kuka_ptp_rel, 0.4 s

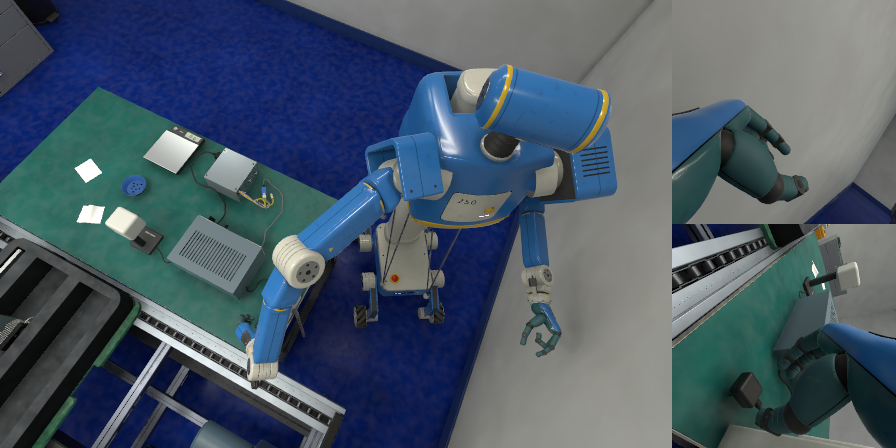R joints 65 68 -121 53 106 -80 111, 378 -627 95, -36 26 -90, -59 -81 0, 53, tips 15 13 124, 21 80 125, 4 80 126. L joints -24 19 -10 117 131 1 -46, 483 194 197, 69 -70 -21, -72 -64 -25, 19, tips 15 -23 125, 15 -70 125, 7 -43 74. Torso joints 662. Base. Camera 532 -442 1297, -39 6 -92, 5 100 5

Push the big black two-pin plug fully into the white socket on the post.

R: PTP_REL {A1 -5.00, A2 -3.70, A3 1.57, A4 -4.65, A5 0.33, A6 2.71, A7 -0.33}
R: GRIP(52.8)
L: PTP_REL {A1 0.05, A2 0.02, A3 -0.03, A4 -0.03, A5 0.00, A6 0.04, A7 0.00}
L: GRIP(19.4)
